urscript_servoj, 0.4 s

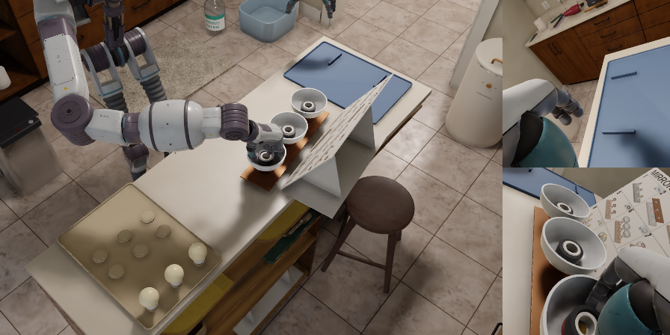R joints 94 23 -75 79 90 -62 -29, 782 88 93, 0 0 -100, 19 98 0, 35, tips 22 20 154, 22 96 154, 9 55 93. L joints 119 119 -95 137 55 -77 66, 382 613 195, 0 0 -100, -71 -71 0, 119, tips 22 22 148, 30 -138 149, 6 -138 150. Torso joints 491. Camera 1557 -551 1267, -50 38 -78, 60 80 0
servoj([1.6406, 0.3930, -1.3046, 1.3771, 1.5677, -1.0808, -0.5135]) # right
rq_move(181) # right
set_thumb([0.022, 0.020, 0.154]) # right
set_index([0.022, 0.096, 0.154]) # right
set_middle([0.009, 0.055, 0.093]) # right
servoj([2.0729, 2.0828, -1.6539, 2.3922, 0.9652, -1.3453, 1.1490]) # left
rq_move(0) # left
set_thumb([0.022, 0.022, 0.148]) # left
set_index([0.030, -0.138, 0.149]) # left
set_middle([0.006, -0.138, 0.150]) # left
set_torso([0.491])

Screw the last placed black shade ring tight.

servoj([1.6863, 0.2095, -1.2923, 1.0135, 1.8657, -1.4835, -1.3548]) # right
rq_move(182) # right
set_thumb([0.022, 0.021, 0.153]) # right
set_middle([0.009, 0.055, 0.092]) # right
servoj([2.0723, 2.0831, -1.6561, 2.3903, 0.9649, -1.3426, 1.1482]) # left
set_thumb([0.021, 0.022, 0.147]) # left
